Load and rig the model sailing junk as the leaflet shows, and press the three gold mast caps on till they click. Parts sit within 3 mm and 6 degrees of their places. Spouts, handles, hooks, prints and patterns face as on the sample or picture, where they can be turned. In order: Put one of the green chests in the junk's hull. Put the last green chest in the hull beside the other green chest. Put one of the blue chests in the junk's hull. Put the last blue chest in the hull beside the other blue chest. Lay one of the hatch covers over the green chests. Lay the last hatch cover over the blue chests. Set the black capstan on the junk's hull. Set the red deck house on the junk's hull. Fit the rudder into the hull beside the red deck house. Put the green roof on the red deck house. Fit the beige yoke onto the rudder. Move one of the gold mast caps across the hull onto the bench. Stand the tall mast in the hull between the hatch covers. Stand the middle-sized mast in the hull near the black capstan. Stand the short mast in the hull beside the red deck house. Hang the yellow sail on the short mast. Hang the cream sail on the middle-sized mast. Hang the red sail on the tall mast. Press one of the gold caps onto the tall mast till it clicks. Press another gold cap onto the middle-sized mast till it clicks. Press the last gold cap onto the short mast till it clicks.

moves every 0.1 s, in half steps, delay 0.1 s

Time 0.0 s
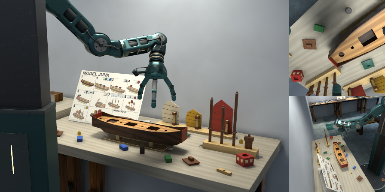C514 R513603629500600500511500599148t500416653i573542653m427542653e455545619

hold
Rt500506500i495497500m505497500
Rt500512500i490494500m510494500
R500502500t500511500i490494500m510494500
Rt500509500i491495500m509495500
Rt500506500i491495500m509495500
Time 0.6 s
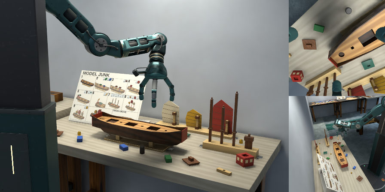C514 R513603629500600500511500599128t500428653i562536653m438536653e455545619

Rt500505500i491495500m509495500
Rt500505500i491495500m509495500
Rt500507500i491495500m509495500
Rt500508500i491495500m509495500
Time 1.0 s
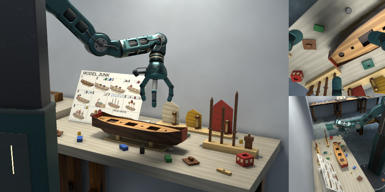C514 R513603629500600500511500599107t500435653i552530653m448530653e455545619

Rt500508500i490494500m510494500
Rt500508500i490494500m510494500
Rt500508500i490494500m510494500
Rt500508500i490494500m510494500
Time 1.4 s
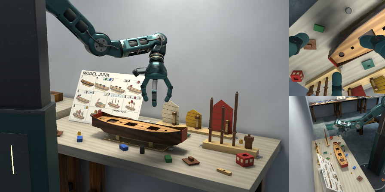C514 R513603629500600500511500599083t500445653i541523653m459523653e455545619

Rt500509500i489494500m511494500
Rt500512500i495497500m505497500
Rt500512500i495497500m505497500
Rt500513500
